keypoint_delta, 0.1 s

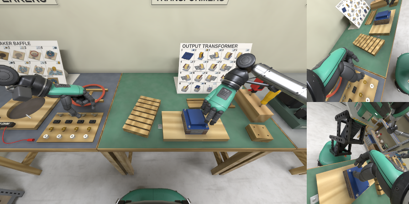R 235 382 263, -5 100 -2, -70 -5 -71, 17, tips 15 31 124, 24 63 125, 6 63 125, -10 40 66, -21 39 59. L -265 350 280, 12 99 -12, -70 -1 -71, 26, tips 15 -18 125, 15 -75 126, 6 -43 74, -10 -40 66, -22 -39 60. Base. Head 0 42. Camera 516, 0 73 68, 100 0 0

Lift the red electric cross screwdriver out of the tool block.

R500498500503501503497500497t500500500i500500500m500500500r500500500l500500500 L500500500503500503497500497t500500500i500500500m500500500l500500500 B500500500
